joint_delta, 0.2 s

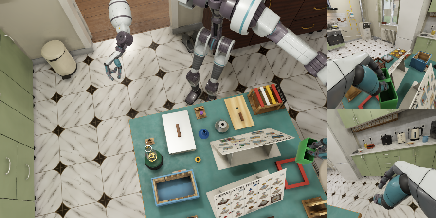R joints 65 85 -80 126 14 -44 138, 612 -384 243, 51 49 -71, 70 -71 1, 4, tips 30 36 153, 30 79 155, 8 43 95. L joints -4 66 48 77 92 -81 -2, 478 813 371, 16 -49 -86, -96 -27 -2, 0, tips 29 -46 154, 30 -73 155, 7 -43 95. Torso joints 558. Base. Camera 1100 423 1661, -30 -27 -92, -54 84 -7

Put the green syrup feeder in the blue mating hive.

R501501501501500501501499t500500500m500500500 L538555414486522562544500t502481493i499515495m500500501 B500500500
